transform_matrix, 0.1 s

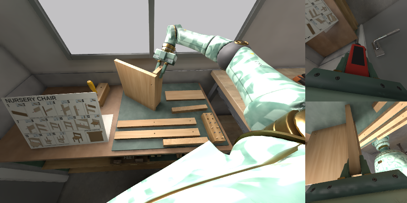R 532 -271 276, -31 56 -77, -86 -50 -2, 22. L 522 677 405, 26 9 -96, -35 94 -1, 42. Base. Head -27 50. Camera 131 -34 612, 57 -29 -77, -45 -89 0
right matrix: 0.399 -0.864 -0.305 0.532 -0.662 -0.502 0.557 -0.271 -0.635 -0.020 -0.772 0.276; gripper: 0.022
left matrix: -0.900 -0.352 0.255 0.522 -0.341 0.936 0.087 0.677 -0.270 -0.009 -0.963 0.405; gripper: 0.042
base: 0.000 0.000 0.000
head: -0.468 0.879

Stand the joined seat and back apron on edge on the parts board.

right matrix: 0.416 -0.863 -0.287 0.535 -0.638 -0.502 0.585 -0.276 -0.648 -0.061 -0.759 0.273; gripper: 0.012
left matrix: -0.900 -0.352 0.256 0.521 -0.341 0.936 0.087 0.676 -0.270 -0.009 -0.963 0.406; gripper: 0.032
